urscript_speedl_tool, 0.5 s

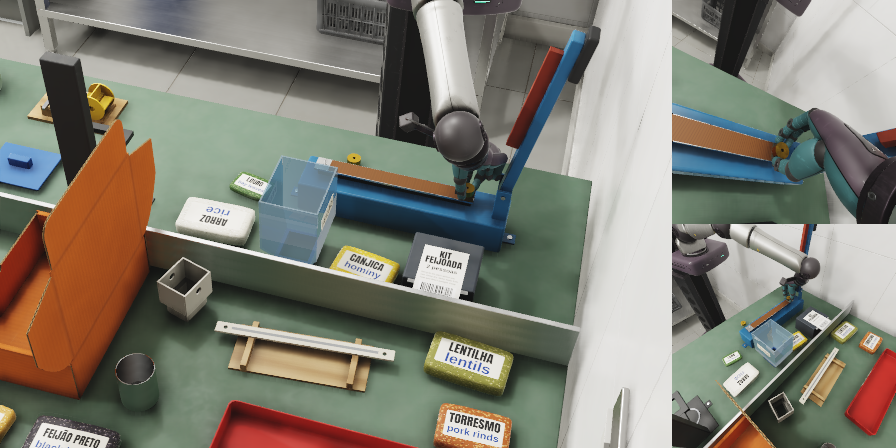R 271 1131 1219, 1 100 1, 53 -1 85, 19, tips 15 29 124, 24 63 126, 6 64 125, -10 43 55, -22 42 51. Base. Camera 2055, 3 71 70, 100 -4 0

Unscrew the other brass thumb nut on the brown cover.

speedl(in_tool([0.001, 0.001, 0.001, -0.01, -0.02, 0.99]), a=5)
rq_move(174)
set_thumb([-0.004, -0.035, 0.007])
set_index([0.002, 0.022, 0.004])
set_middle([0.000, 0.017, 0.003])
set_ring([0.000, 0.000, 0.000])
set_little([0.000, 0.000, 0.000])
set_base([0.000, 0.000, 0.000])
